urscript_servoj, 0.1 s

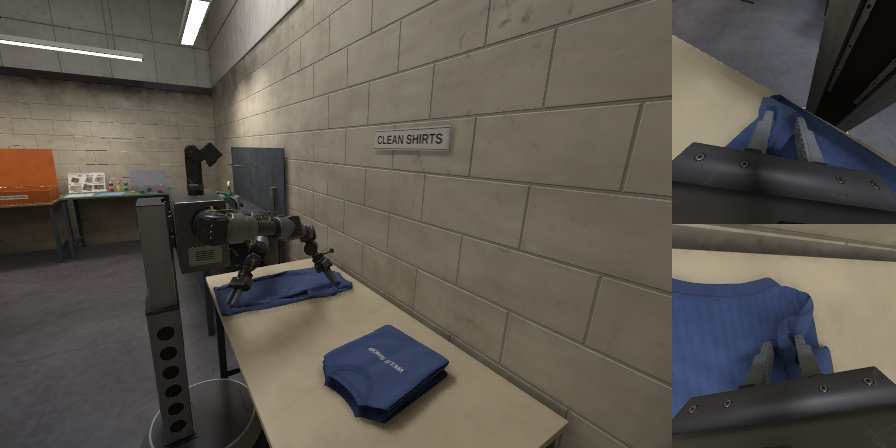R joints 81 -18 -121 37 -73 -19 -34, 672 -67 43, 43 -40 -81, -2 -90 43, 31. L joints 70 8 -119 120 -30 -3 -152, 148 -52 39, -60 -48 -64, -43 87 -25, 31. Torso joints 758. Base. Camera -88 -1366 722, 50 83 -24, 86 -51 2
servoj([1.4078, -0.3065, -2.1051, 0.6461, -1.2811, -0.3341, -0.5970]) # right
rq_move(184) # right
servoj([1.2144, 0.1320, -2.0820, 2.0998, -0.5182, -0.0450, -2.6456]) # left
rq_move(184) # left
set_torso([0.758])
set_base([0.000, 0.000, 0.0000])

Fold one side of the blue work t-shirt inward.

servoj([1.4661, -0.2188, -2.0305, 0.8238, -1.3083, -0.3451, -0.5182]) # right
rq_move(170) # right
servoj([1.2523, 0.1689, -2.0716, 2.1485, -0.5284, -0.0375, -2.6296]) # left
rq_move(177) # left
